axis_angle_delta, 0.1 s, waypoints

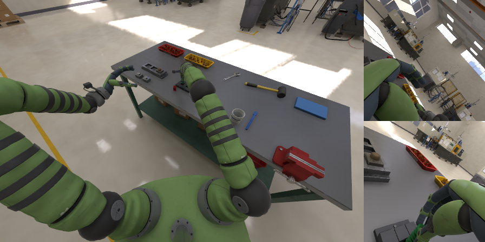R 944 -114 77, 25 -2 -97, 97 -5 25, 23, tips 15 22 147, 23 60 144, 5 61 144. L 626 182 331, 22 -97 2, -97 -23 -10, 118, tips 15 27 141, 23 -110 144, 6 -110 144. Camera 47 -7 702, 59 -7 -81, -11 -99 0

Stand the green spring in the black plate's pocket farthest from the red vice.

right position: 0.1 0.1 -0.6; rotation: -0.50 0.85 0.20 0.7; gripper: 0.9; thumb: 0.1 1.4 0.0; index: -0.1 -0.9 -0.4; middle: 0.0 -0.7 -0.3
left position: 0.0 -0.1 0.0; rotation: 0.81 -0.57 -0.13 0.1
